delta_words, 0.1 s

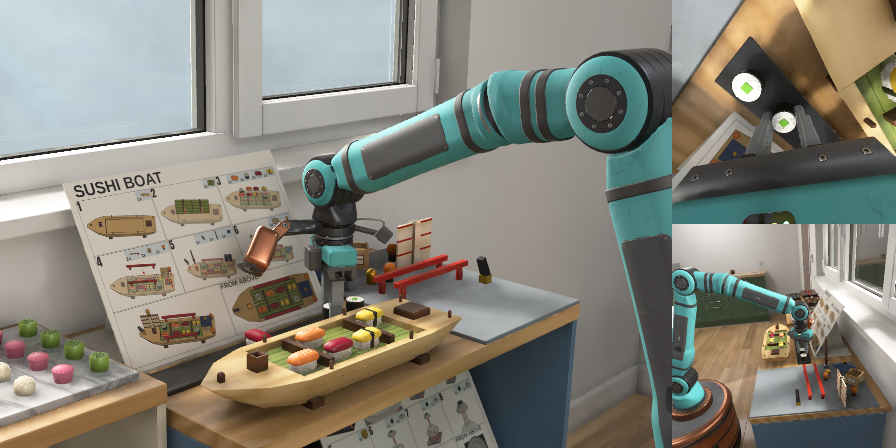R 5 570 1598, 0 100 0, 30 0 -95, 30. Camera 596, 1 25 97, 100 -2 0

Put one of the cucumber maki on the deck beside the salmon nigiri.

R left 5 up 28 near 14 tipaway 0 close 2
